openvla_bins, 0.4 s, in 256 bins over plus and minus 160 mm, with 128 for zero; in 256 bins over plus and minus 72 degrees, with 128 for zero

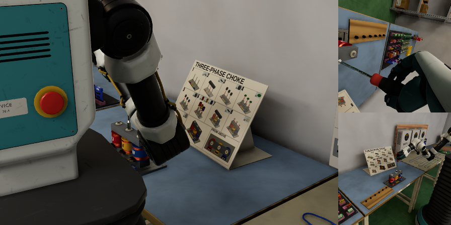R -134 -106 1383, 40 29 87, -91 4 40, 22, tips 14 24 124, 24 63 125, 6 60 125, -10 44 56, -22 42 51. Base. Camera 663, -1 -94 -35

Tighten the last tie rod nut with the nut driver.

128 128 129 129 152 137 19 128 128 128 128 128 128 128 128 128 128 128 128 128 128 128 128 128 128
